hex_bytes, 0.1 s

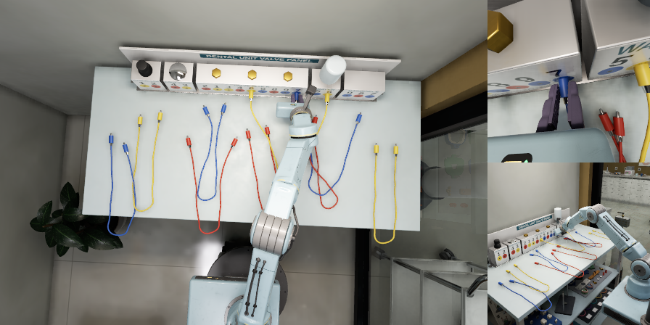R 182 1205 323, 3 65 76, 100 1 -5, 13. Base. Camera 1264, 0 100 9, 100 0 0

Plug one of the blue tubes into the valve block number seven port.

800800800800800800A60800800800
